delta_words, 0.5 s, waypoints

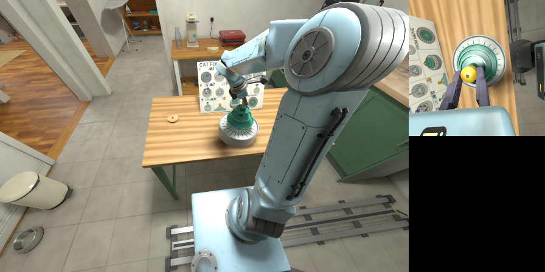R 185 396 490, 50 87 6, 13 0 -99, 26. Base. Camera 1491, 0 80 60, 100 0 0

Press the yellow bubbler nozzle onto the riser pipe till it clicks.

R right 1 down 4 away 1 tipaway 0 close 9
